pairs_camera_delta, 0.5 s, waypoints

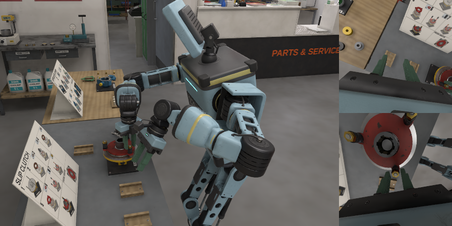R -178 144 1318, -3 90 45, 77 -27 58, 28. L -108 172 1008, -48 86 17, -44 -41 80, 45. Base. Camera 855, 2 -90 -44

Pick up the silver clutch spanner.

R: position x=-35 y=-48 z=+7 rotation rx=+2.1 ry=-0.7 rz=+1.4 grip=+8 | L: position x=+0 y=+0 z=+0
